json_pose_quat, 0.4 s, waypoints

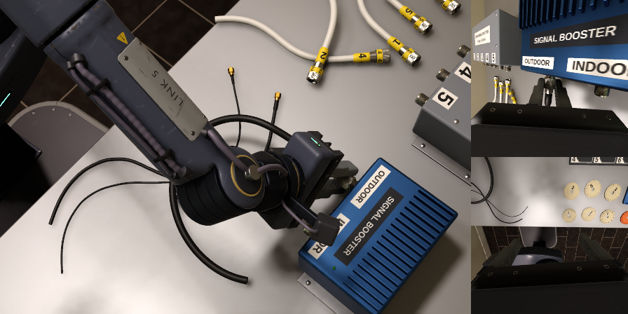R 375 -177 302, 0 0 -100, 0 -100 0, 110. L 652 226 44, 32 60 -74, -7 -76 -65, 19. Camera 753 -34 780, -29 26 -92, 81 58 -9
{"right": {"position": [0.375, -0.177, 0.302], "rotation": [0.000, 1.000, 0.000, -0.001], "gripper": 0.110}, "left": {"position": [0.652, 0.226, 0.044], "rotation": [0.336, -0.927, 0.091, -0.141], "gripper": 0.019}}

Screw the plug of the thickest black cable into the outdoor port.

{"right": {"position": [0.375, -0.178, 0.302], "rotation": [0.000, 1.000, 0.000, 0.000]}, "left": {"position": [0.652, 0.225, 0.042], "rotation": [0.420, -0.891, 0.102, -0.138], "gripper": 0.000}}
